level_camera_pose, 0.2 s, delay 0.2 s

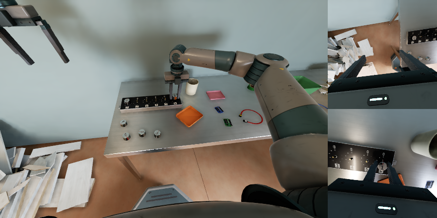R 69 467 529, 1 100 0, 99 0 12, 36. L -482 202 454, 0 100 0, 99 0 12, 128. Camera 524, 0 74 67, 100 0 0
R517617382501600500599500512036 L380550363500600500599500512128

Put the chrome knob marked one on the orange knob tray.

R523609374501600500599499512026 L379550363500600500599500512128
